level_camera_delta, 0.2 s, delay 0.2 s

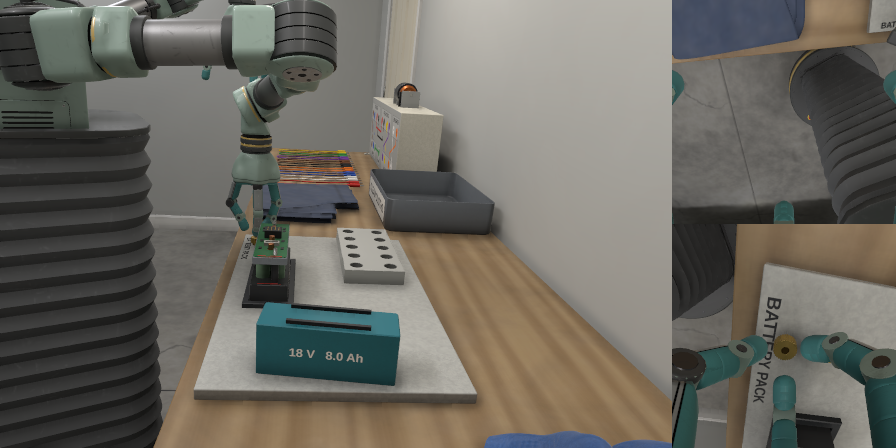R -142 324 978, 0 100 0, 96 0 -28, 28, tips 0 -22 147, 19 11 146, -19 11 146. L -212 48 1219, 0 100 0, 47 0 -88, 142, tips 0 82 147, 71 -41 147, -71 -41 147. Base. Camera 379, 2 30 95, 100 -6 0

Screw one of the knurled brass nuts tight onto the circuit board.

R501510499500500500500t500501499i500500500m500500500 L500500500 B500500500
